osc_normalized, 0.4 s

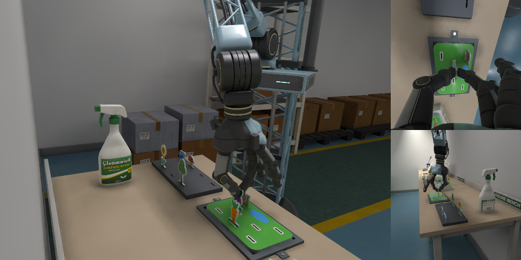R 753 186 81, -11 6 -99, -83 55 12, 0, tips 0 -11 175, 30 95 176, 0 9 177, -30 95 176. Camera 1365 375 396, -86 -44 -27, -47 88 5

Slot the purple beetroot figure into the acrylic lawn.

[0.010, 0.011, -0.009, 0.000, 0.000, 0.000, 1.00, 0.000, 0.000, 0.000, 0.000, 0.000, 0.000, 0.000, 0.000, 0.000, 0.000, 0.000, 0.000]
